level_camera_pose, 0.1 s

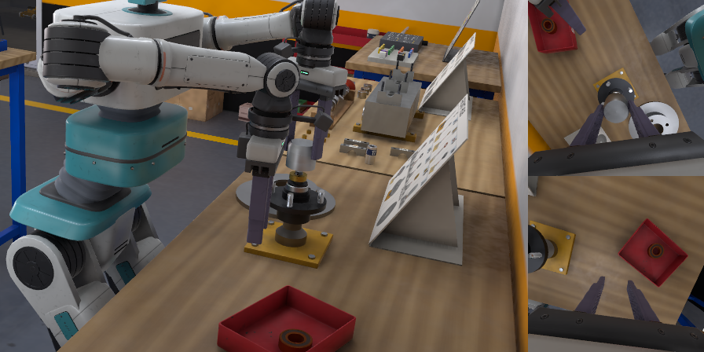R 40 488 1072, 0 100 0, -14 0 -99, 52. L 118 416 1304, 0 100 0, -79 0 61, 57. Base. Camera 625, 4 35 94, 99 -10 0
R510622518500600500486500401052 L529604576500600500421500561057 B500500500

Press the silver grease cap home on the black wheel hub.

L529605576500600500421500561043
